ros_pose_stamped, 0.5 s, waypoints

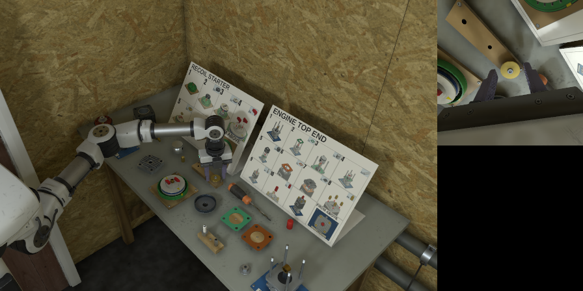R 838 -188 875, 0 0 -100, 76 -65 0, 50. Base. Camera 26 -820 1886, 61 46 -64, 60 -80 0
pose: {position: {x: 0.8381, y: -0.1876, z: 0.8749}, orientation: {x: 0.909, y: 0.418, z: 0.000, w: 0.000}}
gripper: {position: 0.0497}
base: {forward: 0.0000, left: 0.0000, turn_left: 0.000}

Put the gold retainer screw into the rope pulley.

pose: {position: {x: 0.8381, y: -0.1876, z: 0.8735}, orientation: {x: 0.909, y: 0.418, z: 0.000, w: 0.000}}
gripper: {position: 0.0106}
